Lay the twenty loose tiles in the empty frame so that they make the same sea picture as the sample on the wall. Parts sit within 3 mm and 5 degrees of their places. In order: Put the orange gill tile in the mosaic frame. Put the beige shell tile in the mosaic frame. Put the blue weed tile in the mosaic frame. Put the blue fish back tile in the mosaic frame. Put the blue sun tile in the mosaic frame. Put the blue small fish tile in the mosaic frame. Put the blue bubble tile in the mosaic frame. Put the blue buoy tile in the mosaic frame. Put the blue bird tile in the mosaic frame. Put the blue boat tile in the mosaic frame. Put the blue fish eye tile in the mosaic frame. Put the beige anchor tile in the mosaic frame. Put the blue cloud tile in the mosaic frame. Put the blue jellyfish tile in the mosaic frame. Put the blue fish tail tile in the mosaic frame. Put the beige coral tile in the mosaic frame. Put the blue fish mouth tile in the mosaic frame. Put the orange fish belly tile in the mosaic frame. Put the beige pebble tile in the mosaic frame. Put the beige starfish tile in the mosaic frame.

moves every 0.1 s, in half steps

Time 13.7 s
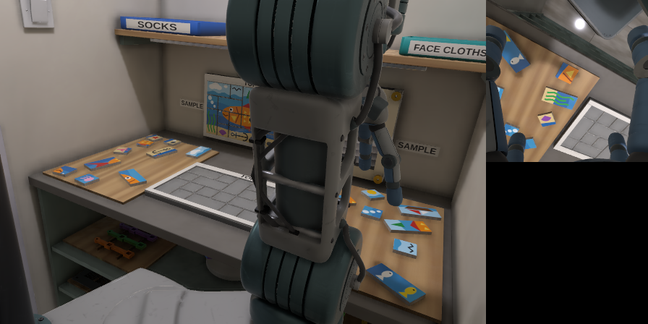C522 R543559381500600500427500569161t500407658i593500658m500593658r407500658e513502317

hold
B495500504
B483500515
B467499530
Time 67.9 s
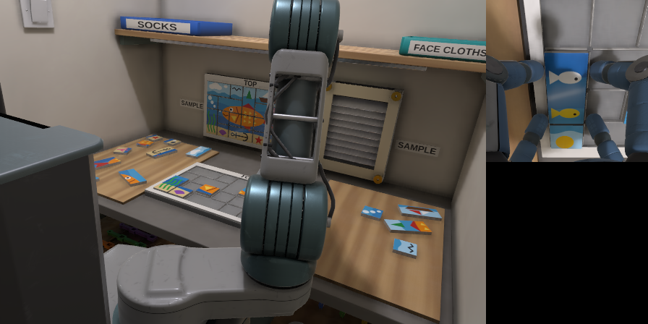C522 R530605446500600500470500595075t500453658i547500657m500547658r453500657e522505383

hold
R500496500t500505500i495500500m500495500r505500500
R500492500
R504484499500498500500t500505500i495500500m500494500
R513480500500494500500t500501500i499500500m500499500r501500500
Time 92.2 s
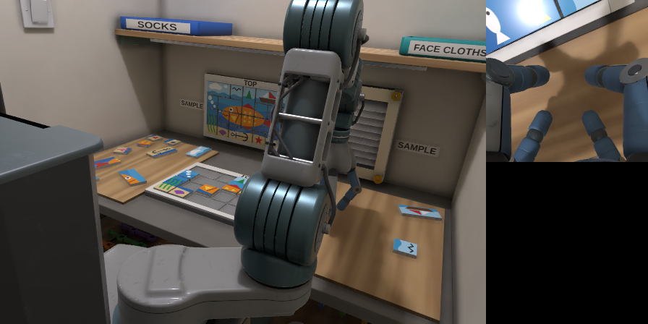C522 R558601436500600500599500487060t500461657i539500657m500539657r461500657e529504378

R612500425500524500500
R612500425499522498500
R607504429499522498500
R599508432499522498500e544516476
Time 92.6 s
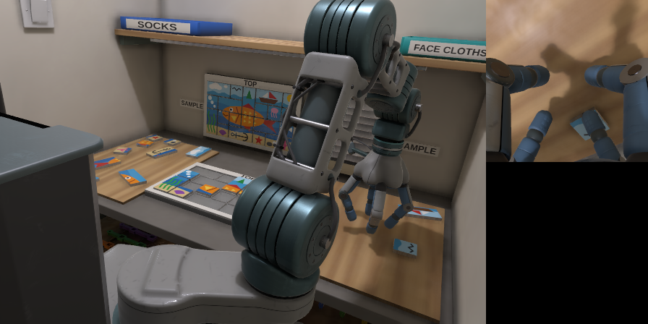C522 R581602421499600500596501471060t500461657i539500657m500539657r461500657e537506373

R582512443500520500500e540516479
R562512456502518499500
R537510476500512497500
R517506489499506498500
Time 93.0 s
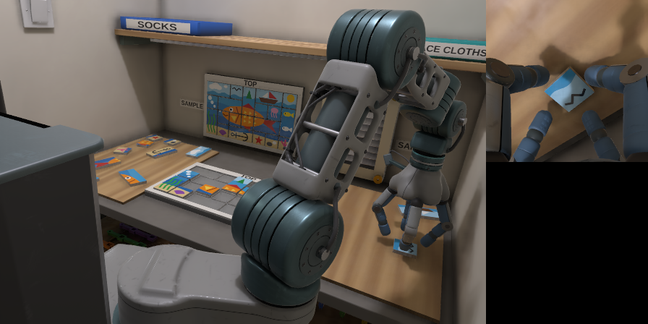C522 R595604412500600500591501459060t500461657i539500657m500539657r461500657e544508370

R506502495
hold
hold
hold
R498508501
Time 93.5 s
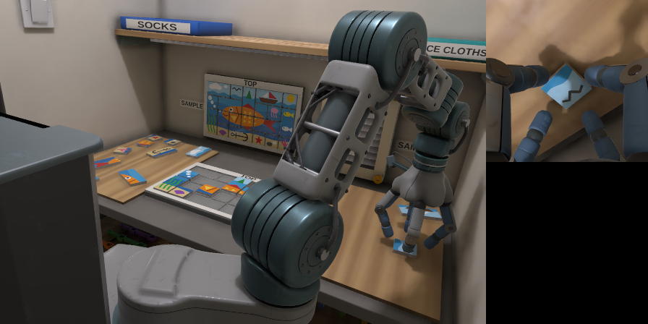C522 R596604411500600500591500458060t500461657i539500657m500539657r461500657e545509370

R498516501
R498520501
R498518501t500505500i495500500m500495500r504500500
R500512500
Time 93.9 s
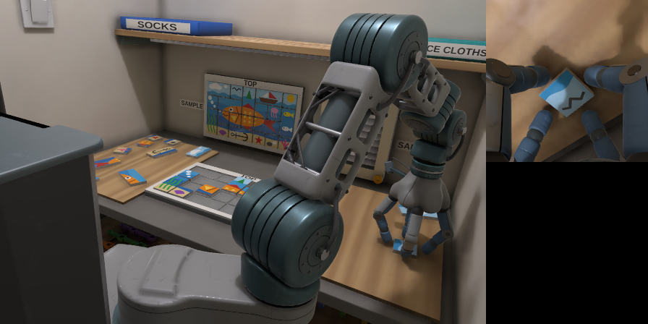C522 R595608411500600500591500459056t500463657i538500657m500538658r462500657e546509371

R500508500t500505500i495500500m500495500
Rt500505500i495500500m500495500r504500500
R500502500t500505500i495500500m500495500r504500500
Rt500505500i495500500m500495500
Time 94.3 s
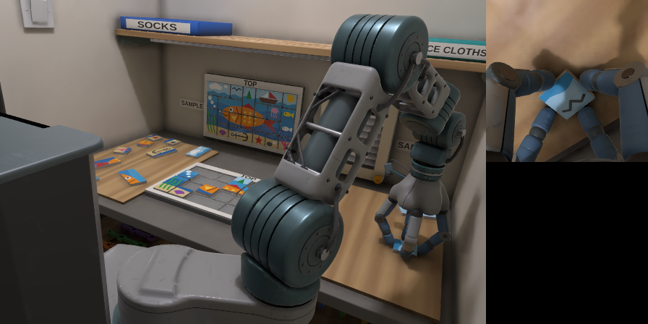C522 R595609411500600500591500459044t500469658i532500657m500532658r467500657e546510371

Rt500505500i495500500m500495500r504500500
Rt500500499i495500500m500500499r504500501
Rt500502499i499500499m500498499r499500500
R499500498t500507497i490500496m500489496r508500497
R499498498t500514495i482500492m500479492r517500492
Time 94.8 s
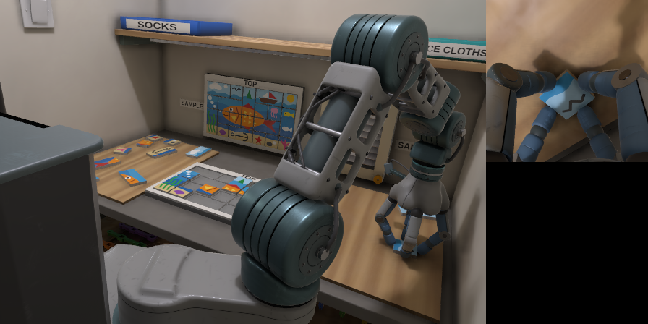C522 R595609411500600500591500459041t500471657i529500657m500531657r469500657e546510371

R500496500t500516493i476500489m500475489r523500489
R500496500t500510496i486500494m500484493r514500494
R500496500t500507497i489500495m500488495r510500496
R500492500t500508497i488500494m500487494r512500495
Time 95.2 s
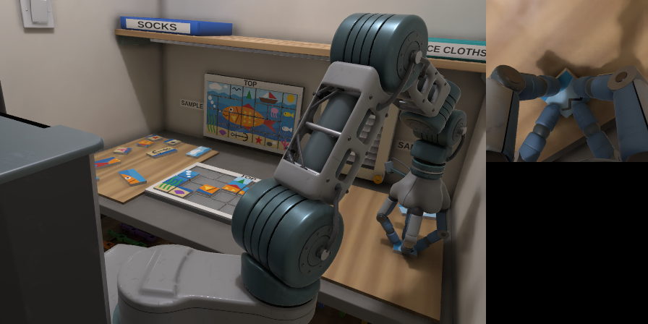C522 R595608411500600500591500458028t500477655i522500655m500523655r475500655e546509371

R500488500i487500494m500486494r513500495
R497482502t500509496i486500493m500484493r514500494
R494470505500498500500t500510496i484500493m500483492r515500493
R481468515500490500500t500511495i483500492m500482491r516500492
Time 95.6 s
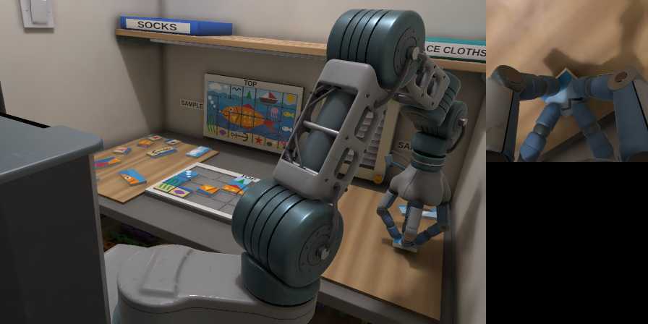C522 R594603412500600500591500460028t500477655i522500655m500523655r475500655e544508370

R465476527500478500500
R440486544500468500500
R420494560500462500500
R404498572500458500500
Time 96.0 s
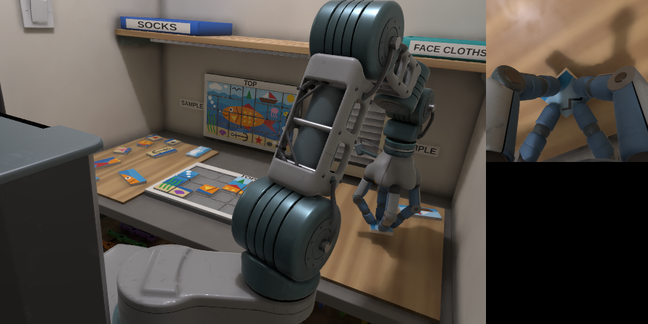C522 R581600422500600500598500482028t500477655i522500655m500523655r475500655e538506372

R396500578500458500500
R394500578500458500500e469498529
R392500579498458501500
R394500578500456503500
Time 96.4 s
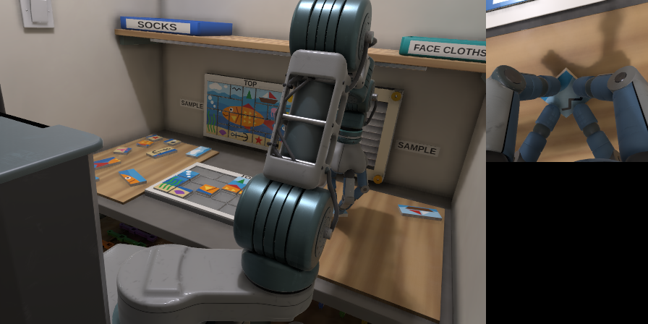C522 R559600438500600500599500513028t500477655i522500655m500523655r475500655e531505378

R393500581501456502500
R393500581501458502500
R393500581500458500500
R393500581500458500500
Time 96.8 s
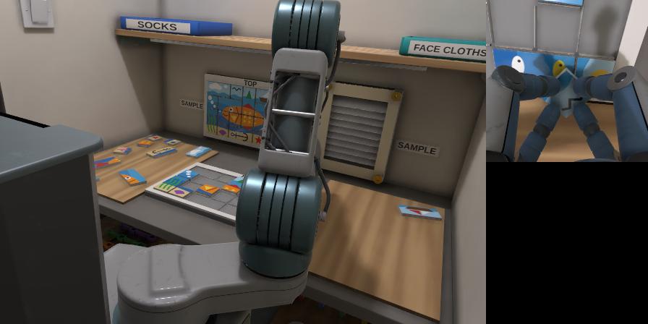C522 R536601455500600500590500543028t500477655i522500655m500523655r475500655e524506389

R392500579500458500500
R394498578501458502500
R395500580501458502500
R396502578501458502500e459524565
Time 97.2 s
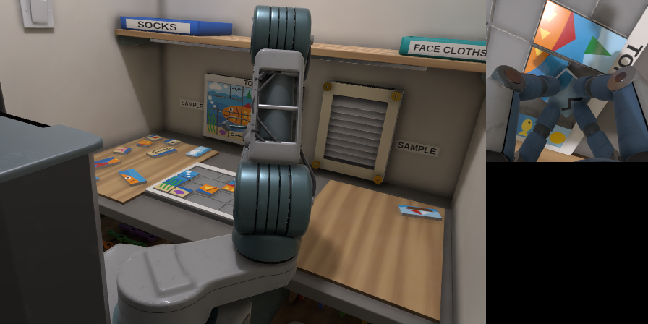C522 R514601472500600500573500569028t500477655i522500655m500523655r475500655e516508403

R398504574500456500500e456530567
R411508565500460500500
R429510553503464500500
R453508537503474500500
